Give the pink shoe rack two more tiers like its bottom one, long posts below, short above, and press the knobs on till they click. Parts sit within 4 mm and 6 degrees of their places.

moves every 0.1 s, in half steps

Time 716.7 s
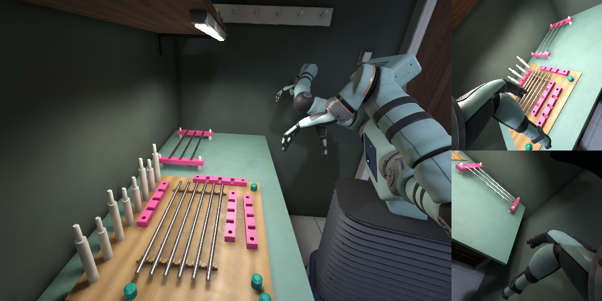C525 R593566563500600500407500536080t513490603i518589604m503590605e596551496 L556559376500600500593500464081t513510603i518411604m503410605e595551305

R502498500 L504496500
L502496500
L500496500502500500500
L496496500504498500500
L492496501506498502500
L488494503508498503500e490512501
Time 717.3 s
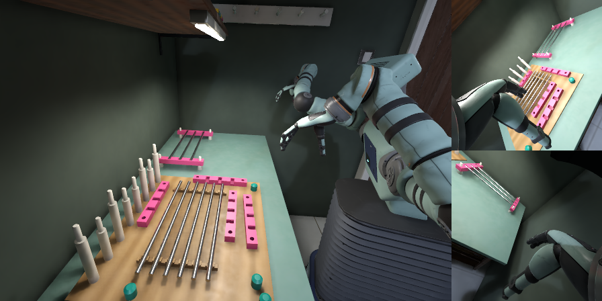C525 R593566563500600500407500536080t513490603i518589604m503590605e596551496 L554558377500600503594501465081t513510603i518411604m503410605e595552305

L484492505512496501500e484518503
L481494509514496501500e482518505
L479494514514498503500e479518507
L474492520516498503500e475518510
R504498500 L472490526516500503500e469520514
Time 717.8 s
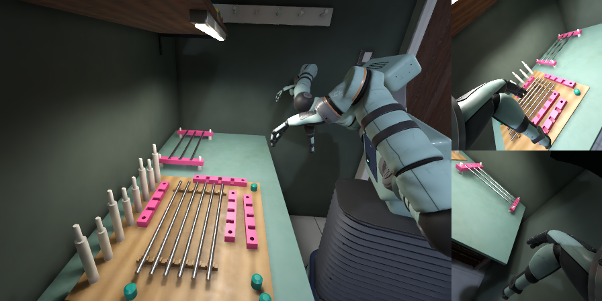C525 R593566563500600500407500536080t513490603i518589604m503590605e596552496 L547557380498599516595507468081t513510603i518411604m503410605e589557307

L473488536516502503500e464514519
L475486544514504503500e458510527
L476482552514506505500e453504537
L479480563512508507500
Re500506504 L483476571510508507500e453492545
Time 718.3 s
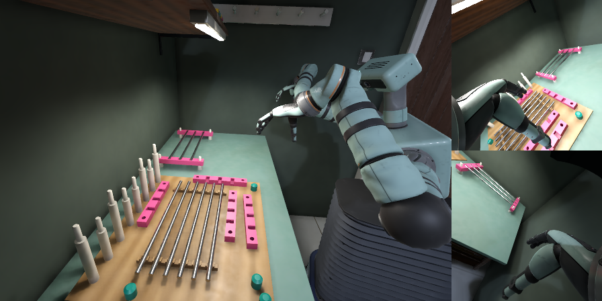C525 R593566563500600500407500536080t513490603i518589604m503590605e596551496 L539554394496596528593514465081t513510603i518411604m503410605e578558314

Re500506504 L488472575507508509500e454480549
Re500506504 L496468576503508512500e460472551
L502466576501510514500e468464552
L505464575499508516500e474456552
L507462569497506518500e482450549
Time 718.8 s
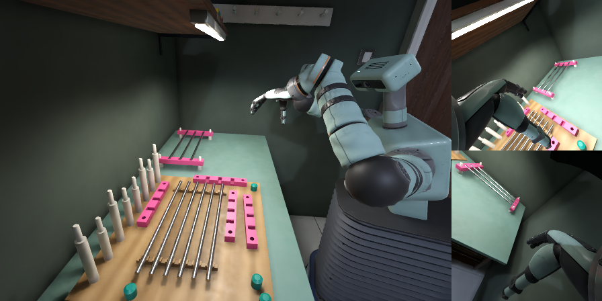C525 R593566563500600500407500536080t513490603i518589604m503590605e596551496 L537546415488595530588524458081t513510603i518411604m503410605e568548328

L512462561495506518500e491446545
L512462553495504520500e497448540
L513466545497502520500e501454534
L511468537495502518500e506456529
L510470529495500516500e508460525
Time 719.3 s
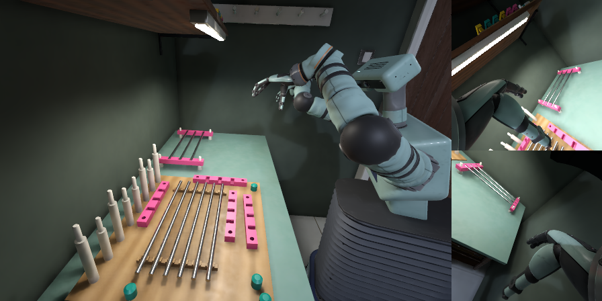C525 R593566564500600500407500536080t513490603i518589604m503590605e596551496 L538537429473593525581536454081t513510603i518411604m503410605e568534338

L509474521497500514500e511466519
L507480515497500512500e509476515
L505484510497500508500e505482512
L504490504500500504500
L504494500
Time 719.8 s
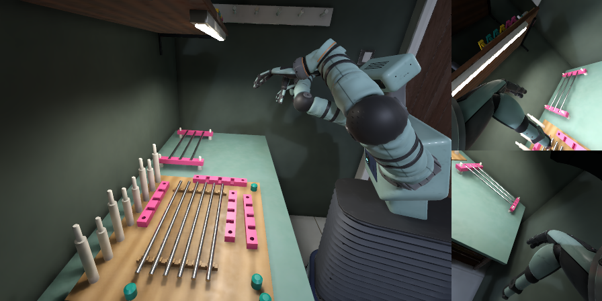C525 R593566564500600500407500536080t513490603i518589604m503590605e596551496 L539532433464591522578542453081t513510603i518411604m503410605e571527341

hold
hold
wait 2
L504494498
L506492498
hold
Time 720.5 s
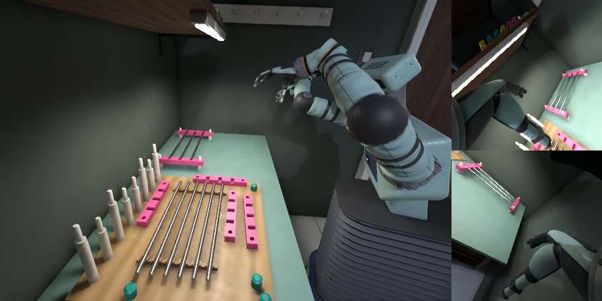C525 R593566564500600500407500536080t513490603i518589604m503590605e596551496 L539532432464591522578542453081t513510603i518411604m503410605e571527341

hold
hold
R502496500
R502492500502500500500
R502486502504502500500
R502478504508504501500
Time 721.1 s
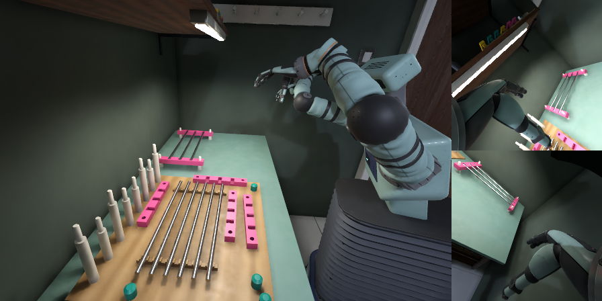C525 R593564564500600502407499537080t513490603i518589604m503590605e596551496 L539532432464591522578542453081t513510603i518411604m503410605e571527341

R502470506510506501500
R501460508514508501500
R499452508518508501500
R498444504522510502500
R494436502524510502500
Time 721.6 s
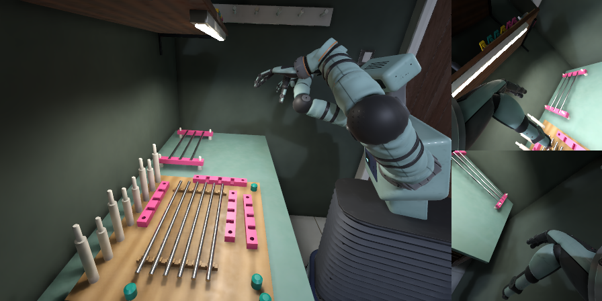C525 R592552567500598519410492544080t513490603i518589604m503590605e596554498 L539532433464591522578542453081t513510603i518411604m503410605e571527341

R488430495526510502500
R483424489530510502500
R475422480534508503500
R468422468536506503500e497528508
R457424455536504503500e499530512
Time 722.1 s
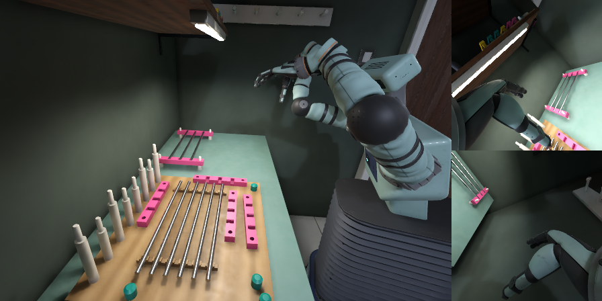C525 R585530562501588548414476546080t513490603i518589604m503590605e595558499 L539532432464591522578542453081t513510603i518411604m503410605e571527341

R446428444538500501500e501530514
R435438431540498499500e499532510
R424456416538496497500e499536512
R415472403538492497500e503538516
R414486393538486501500e505536518
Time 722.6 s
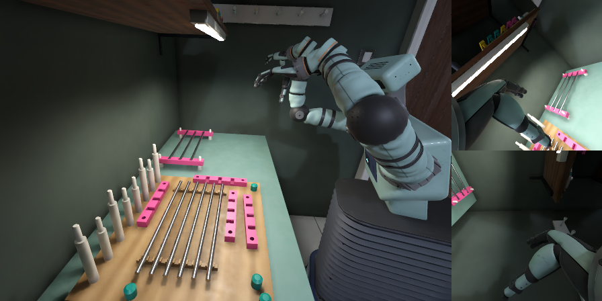C525 R564517540501564577412463531080t513490603i518589604m503590605e595565501 L539531432464591522578542453081t513510603i518411604m503410605e571527341

R421498380531480512500e508532527
R434510363524468524500e513526541
R451526344514454529500e522516556
R474564330500440524500e531506568
R504618332493436508500e544500583
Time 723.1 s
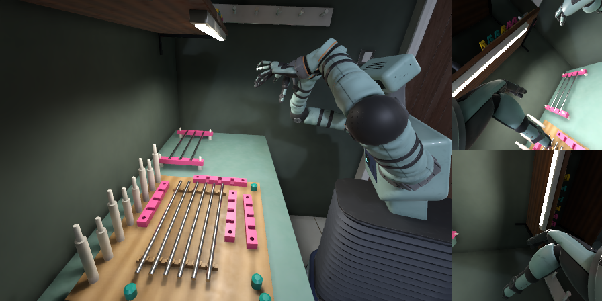C525 R549528498458548577418443490080t513490603i518589604m503590605e600570514 L539532432464591522578542453081t513510603i518411604m503410605e571527341

R535660380503446490500e561496597
R544624471533466490500e581494604
R529526540565482511500e587494595
R518436555584490530500e583492576
R521394542593496539500e576490558
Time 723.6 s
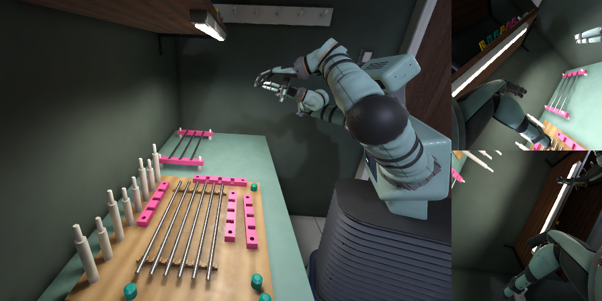C525 R555537497439499579429455445080t513490603i518589604m503590605e620566539 L539532433464591522578542453081t513510603i518411604m503410605e571527341

R531384520601500540500e575486550 L502496498500498502500
R540394497605502538500
R546418477608504534500 L502498500500500500500
R547442463610506530500
R546470451608506526500
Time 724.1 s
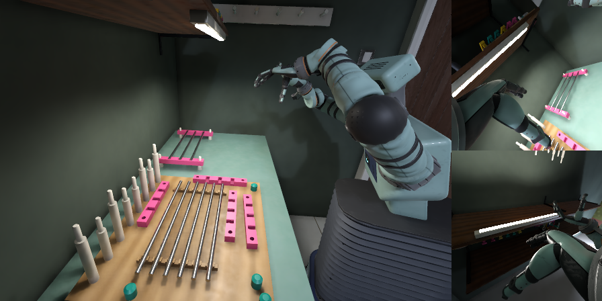C525 R566513491455417534435504424080t513490603i518589604m503590605e641561551 L539532433464591522578542453081t513510603i518411604m503410605e571527341

R544496445609506520500e575482520
R540518443609506518500e571484515
R534538442611506518500e560482508
R528552444615508522500e544484503 L502498498
R524562450618508531500
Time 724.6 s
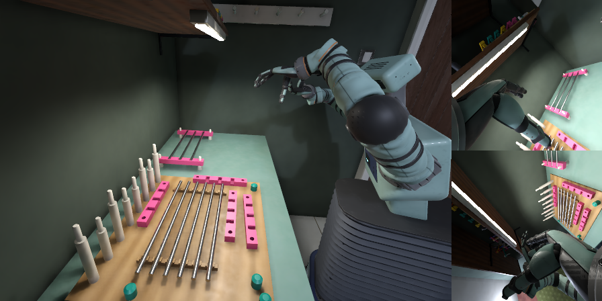C525 R576523473471423443424554464080t513490603i518589604m503590605e659555554 L539532433464591522578542453081t513510603i518411604m503410605e571527341

R519568457621506539500
R510570469625504545500e508480497
R501570482625502549500e494484496
R494568496623498551500e486486495
R483564513619496551500e480486495
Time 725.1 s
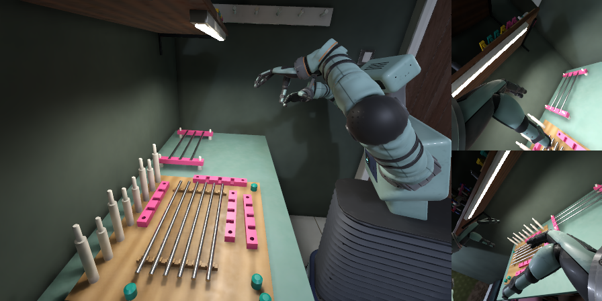C525 R577547468486515402403519517080t513490603i518589604m503590605e662550553 L539532433464591522578542453081t513510603i518411604m503410605e571527341

R476552528615494549500e479482492
R473540538609494544500e479480492
R471528546600496537500e477484492
R472516550590496531500e480484493
R474506550580498526500e482486493
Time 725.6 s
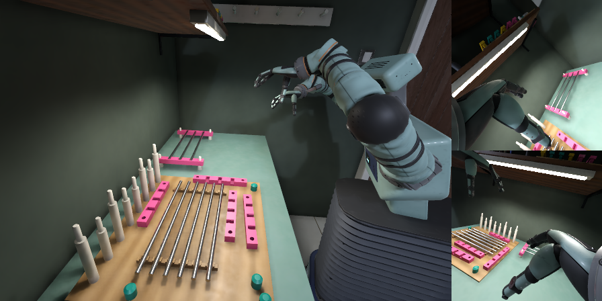C525 R568558482470582452406467504080t513490603i518589604m503590605e658545551 L539532433464591522578542453081t513510603i518411604m503410605e571527341

R477498546569500521500e484490495
R483494541557500516500e486490493
R488490533545500511500e490490495
R492490523532500506500
R497492514520502503500
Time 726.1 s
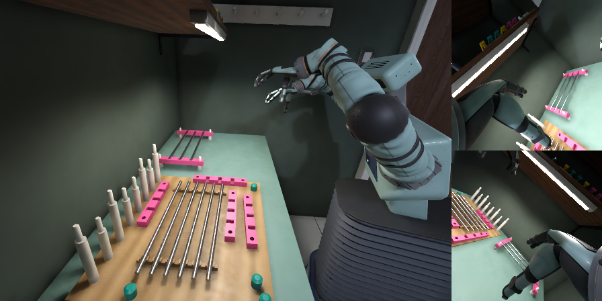C525 R563557493459591491410458486080t513490603i518589604m503590605e655542550 L539532433464591522578542453081t513510603i518411604m503410605e571526341

R500496506508502503500
hold
R502496498500500500500
hold
hold
hold
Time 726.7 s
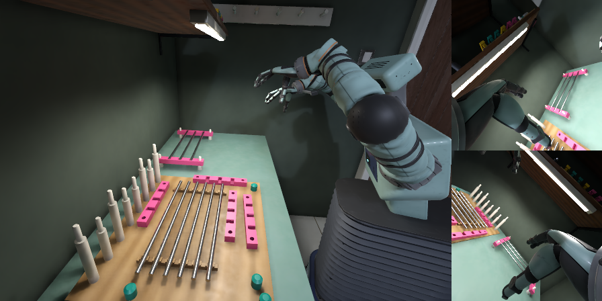C525 R562557493458591493410458486080t513490603i518589604m503590605e655542550 L539532433464591522578542453081t513510603i518411604m503410605e571526341

hold
R504494498
hold
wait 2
R502494498 L504494498
Re494510500 Le498508506
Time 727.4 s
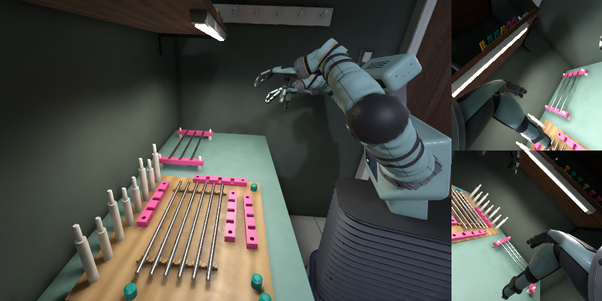C525 R563556493458591493410458486080t513490603i518589604m503590605e655541550 L539531433464591522578542453081t513510603i518411604m503410605e571526341

R504494498e490520501 L504494498e493520510
Re484530503 Le489528513
R500494498e484530503 L500494500e489528515
R502498498e482530503 Le489528515
R502498498e484526503 L504498498e489524513
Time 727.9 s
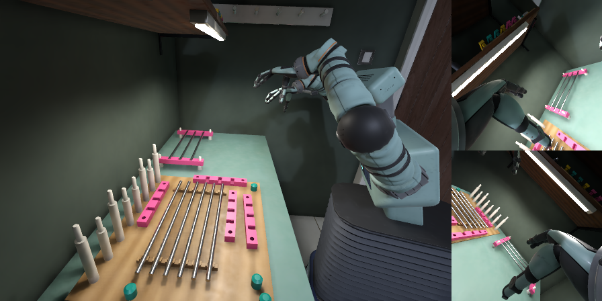C525 R563557493459591493410458486080t513490603i518589604m503590605e652549550 L539532433464591522578542453081t513510603i518411604m503410605e569533344

Re488516501 L504498498e491516509
L504496498
hold
hold
hold
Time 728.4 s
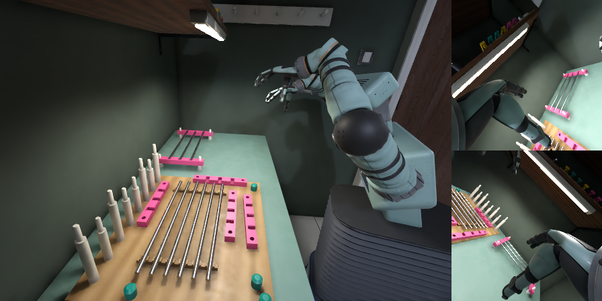C525 R563556493458591493410458486080t513490603i518589604m503590605e651550550 L540531433464591522578542453081t513510603i518411604m503410605e568534345

hold
R504478506500506500500 L487512487500494498500t500497501i500503501m500504500
R509456515500514500500 L476524474500488494500t500491501i500509501m500509500
R511442517502522500500 L468530468501480492500t500488501i500511501m500512500
R511438519502528500500 L464532465499474490500t500488500i500512500m500512500
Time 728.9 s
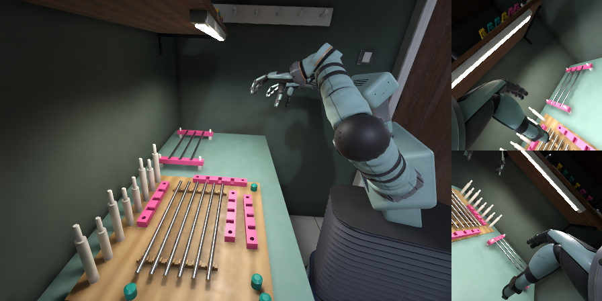C525 R564549496458591498409458495080t513490603i518589604m503590605e651547549 L535536428465592519583539461071t513503605i518419606m504418605e568537342

R510438521500530500500 L463534463499470488500t500489500i500511500m500512500
R510440521500530500500 L462536465501468488500t500489500i500511500m500512500
R509446519500524502500 L462536465501468488500t500493500i500503500m500502500
R509454515502516502500 L462534465499468486500t501479497i500512499m500506499
R505472508502508500500 L462534465499470488500t500497500i500503500m500503500
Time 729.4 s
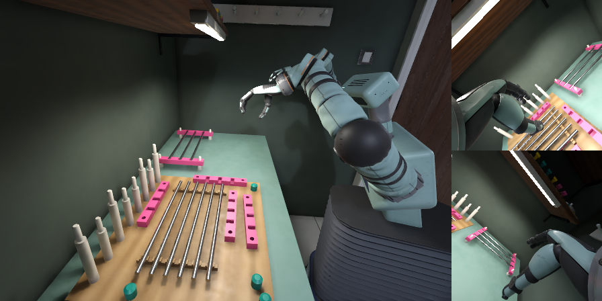C525 R566534502458591508411458516080t513490603i518589604m503590605e649540544 L524547418473596510595528488043t513487604i518432605m504430605e568538341

L464534467499474490500t501489498i500509499m500507499
R502498500 L468530472501480492500t499506501i500498500m500501500
L476522476500486496500
L487510485
hold
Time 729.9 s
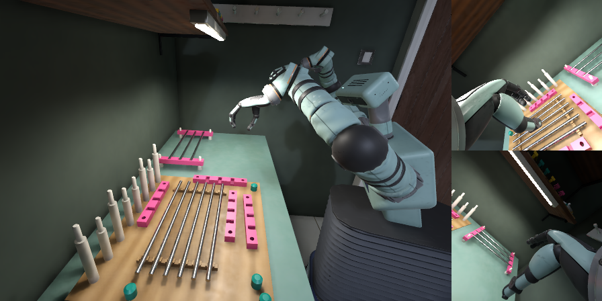C525 R566533503459591508411458517080t513490603i518589604m503590605e648539544 L516555411478597506598522504038t513486605i518435605m504434605e567541340

L504498498500500500500
Lt500501500
L502496500
hold
B503500500
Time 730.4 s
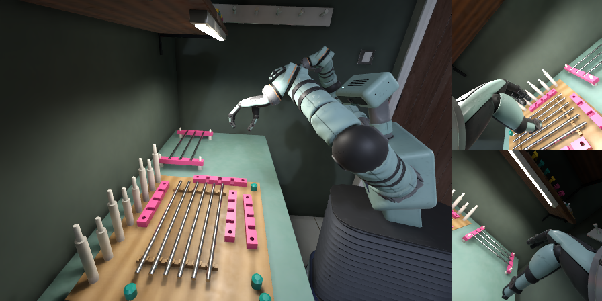C525 R566533503459591508411458517080t513490603i518589604m503590605e648539544 L516555411478597506598522504040t512487605i518435605m504434605e567541340

B510500501
B520500502
B531499502
B540499502
B547500503
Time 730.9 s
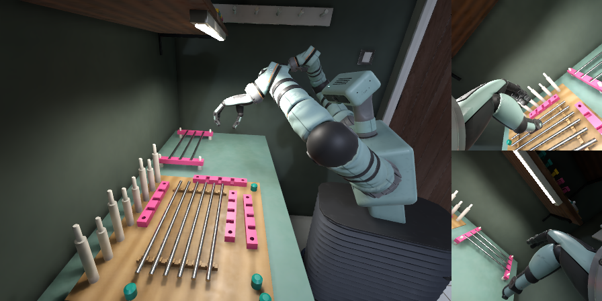C525 R550533508459591508411458516080t513490603i518589604m503590605e635540549 L501555416478597506598522504040t512487605i518435605m504434605e555541344

B553500504
B557499504
B557499504
B556499504
B553499503
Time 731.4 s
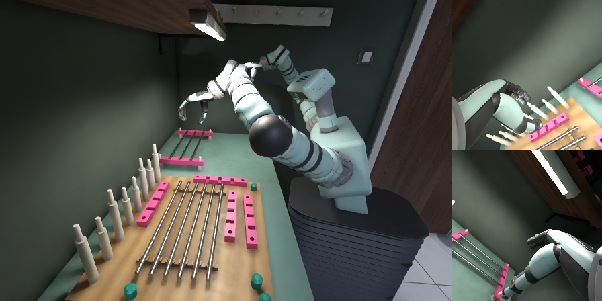C525 R523533516459591507411458515080t513490603i518589604m503590605e605540559 L475555423478597505597522506040t512487605i518435605m504434605e527541353

B547500503
B540500503
B532500502
B522500502
B511500501
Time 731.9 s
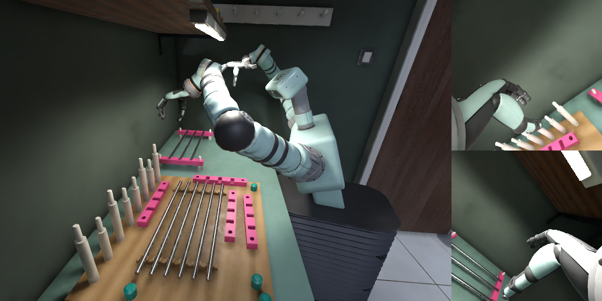C525 R502533522459591507410458514080t513490603i518589604m503590605e584539566 L455555429478597505597521507040t512487605i518435605m504434605e509540359

hold
hold
hold
hold
L496502502
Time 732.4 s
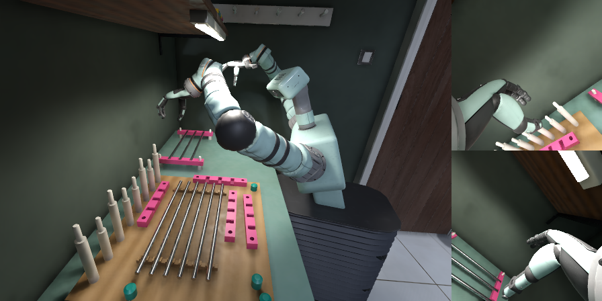C525 R502533522458591507410458514080t513490603i518589604m503590605e584539566 L455555429478597505597522507040t512487605i518435605m504434605e508541359

hold
hold
L502498496
L489510485500494498500
R500498500 L476524474500486494500
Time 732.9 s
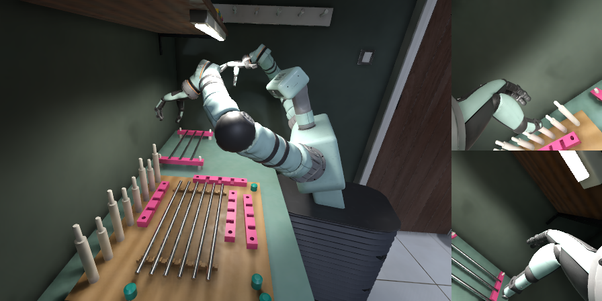C525 R503533522458591507411458514080t513490603i518589604m503590605e583539566 L453557427479598505597520510040t512487605i518435605m504434605e508541359

L464532465501478492500
L461534459501472490500
L459532457501468488500
L459530457499466486500
L457530455499466486500
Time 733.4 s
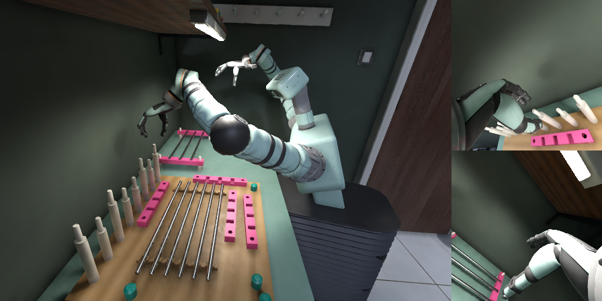C525 R502533522458591507410458514080t513490603i518589604m503590605e583539566 L442567415491600501592508538040t512487605i518435605m504434605e506544360

L457530455501466488500
L461532459501470490500
L468532466499476492500
L480530476498484494500
L491526487500490498500
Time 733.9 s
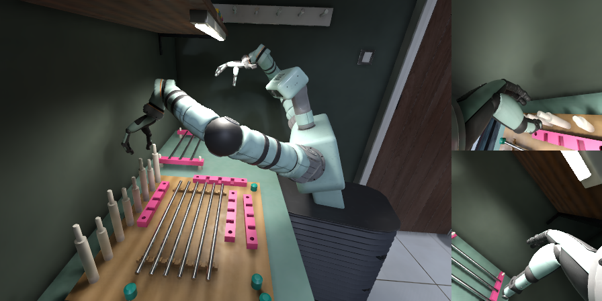C525 R502533522458591507410458514080t513490603i518589604m503590605e583539566 L433577406500600500582500558040t512487605i518435605m504434605e502546364

L498512494
L502502498500498500500
hold
hold
hold
L502510500
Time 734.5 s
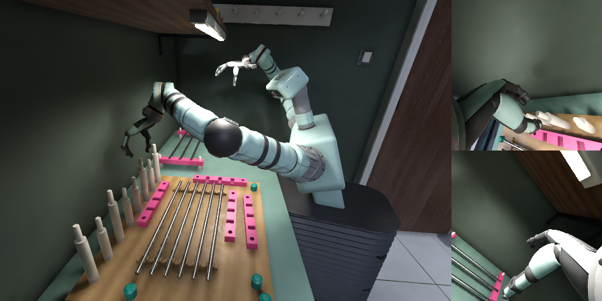C525 R502533522458591507410458514080t513490603i518589604m503590605e583539566 L432578405500600500581500559040t512487605i518435605m504434605e502547364

L502528498
L502544498
L504554498
L504554498500502498500
L502546498
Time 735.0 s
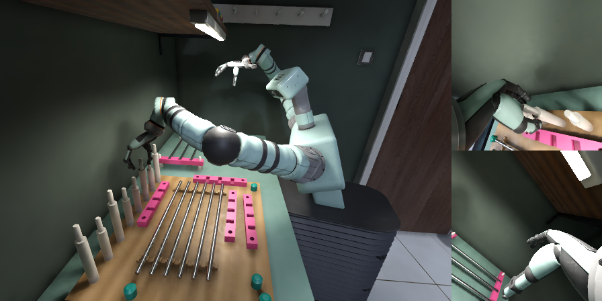C525 R502533522458591507410458514080t513490603i518589604m503590605e583540566 L433591405500600500581500559040t512487605i518435605m504434605e501551361

L502534500500500500500
L502522500
L504510500
hold
hold
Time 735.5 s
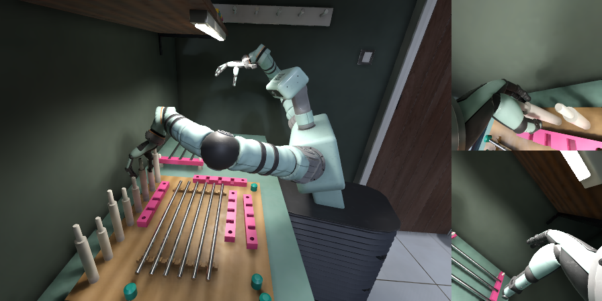C525 R502533522458591507410458514080t513490603i518589604m503590605e583539566 L433597405500600500581500559040t512487605i518435605m504434605e500554361

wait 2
Lt501493500i501503501m500503501
Lm499503501
Lt501493500
Lt501493500i500503501m499503501
Lt501493500m500503501
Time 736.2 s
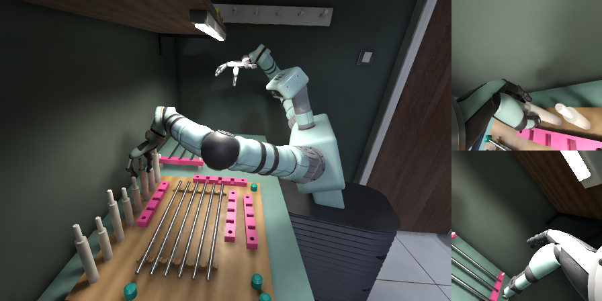C525 R502533522458591507410458514080t513490603i518589604m503590605e583539566 L433597405500600500581500559030t513480605i519438606m503437606e500554361

Lt501494500i500503501
Li500503500m500503501
Li500504500m500503501
Li500505499m500503500
Lm500504500
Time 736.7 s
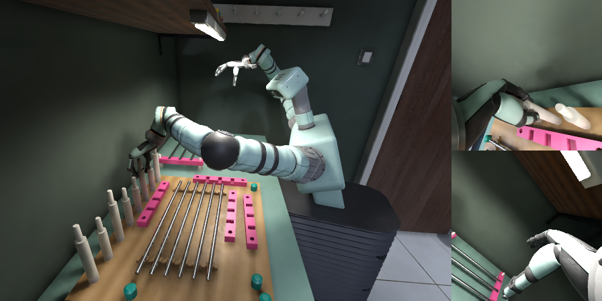C525 R502533522458591507410458514080t513490603i518589604m503590605e583539566 L433597405500600500581500559020t514474605i519442607m503441607e500554361

Li500505499m500505499
Lt499499499
L502494500t499499499i499503500m501505499
L502482500m501504499
L504466500t499496499m501504499
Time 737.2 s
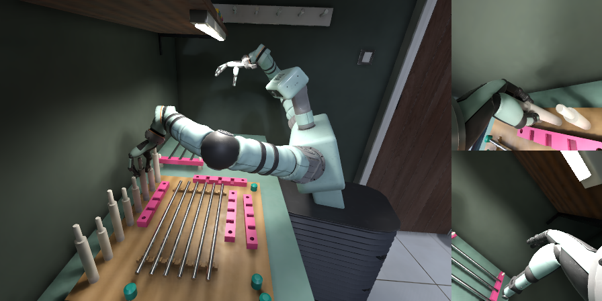C525 R502533522458591507410458514080t513490603i518589604m503590605e583539566 L432596405500600499581500559017t513476605i518445607m503447607e500553361

L516454507500504500500t500494499m500505499
L529452518500508500500
L549464540500512500500
L566480557500518500500
L567490571500522500500t499497500
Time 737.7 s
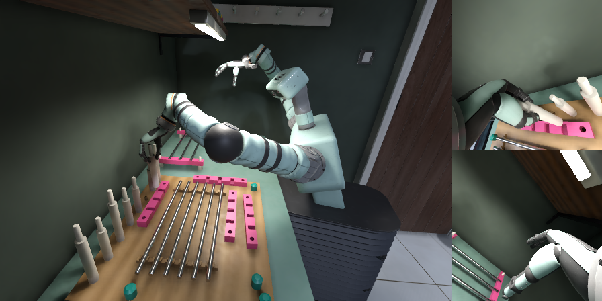C525 R502533522458591507410458514080t513490603i518589604m503590605e583539566 L442587413500600499586500551016t513475605i518445607m503448607e502548361

L556494582500524500500t499496500
L535492591500528498500t499494500
L513486595500530498500t499492498
L491482594502528500500i500502500
L477480593502530500500t498494498
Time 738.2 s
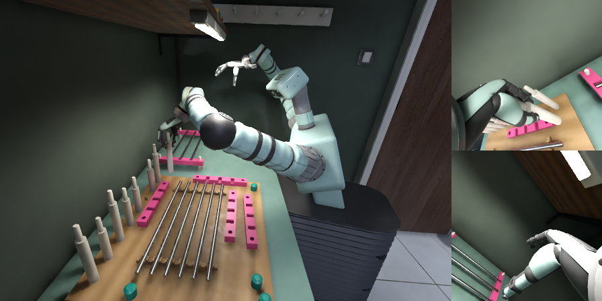C525 R502533522458591507410458514080t513490603i518589604m503590605e583539566 L449584438500600499596500527016t513475605i518445607m503448607e498546374

L465480588502530500500
L456480583502528500500
L450480581502526502500e484518583
L448484578502524502500e489518589
L453488567502518502500
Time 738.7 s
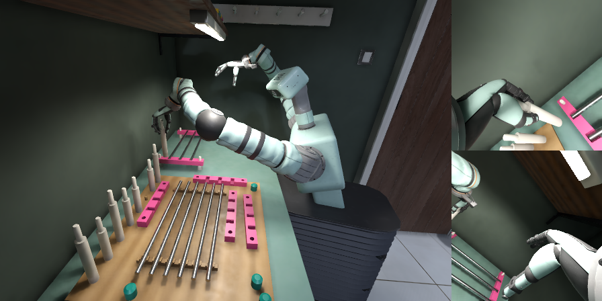C525 R502533522458591507410458514080t513490603i518589604m503590605e584539566 L436579462501600499600499501016t512475605i518445607m503448607e493550397

L460494551502512502500
L471500534502508504500
L483508519502506504500
L491504507
hold
